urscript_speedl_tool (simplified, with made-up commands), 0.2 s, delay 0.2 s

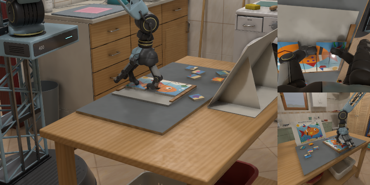R -1 633 1788, -8 100 6, -83 -10 55, 39, tips 0 -32 158, 30 115 165, 0 30 160, -30 114 166. Camera 667, -1 35 94, 100 3 0

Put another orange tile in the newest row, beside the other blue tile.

speedl(in_tool([-0.001, 0.003, -0.031, 0.00, 0.00, 0.00]), a=5)
rq_move(184)
set_thumb([0.000, -0.008, 0.002])
set_index([0.000, 0.000, 0.000])
set_middle([0.000, 0.010, 0.000])
set_ring([0.000, 0.000, 0.000])
